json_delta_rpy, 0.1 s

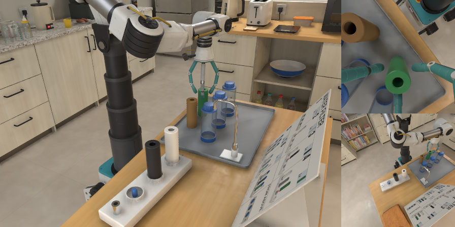R 367 121 109, 0 0 -100, -42 91 0, 58, tips 0 -36 199, 30 18 199, -30 18 199. Base. Camera 864 -853 609, -50 72 -48, 83 55 -3

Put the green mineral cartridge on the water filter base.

{"arm": {"grip": 0.30, "thumb": {"thumb_x": 0.0, "thumb_y": 4.2, "thumb_z": 0.0}, "index": {"index_x": -4.1, "index_y": -3.1, "index_z": 0.0}, "middle": {"middle_x": 3.9, "middle_y": -3.2, "middle_z": 0.0}}}
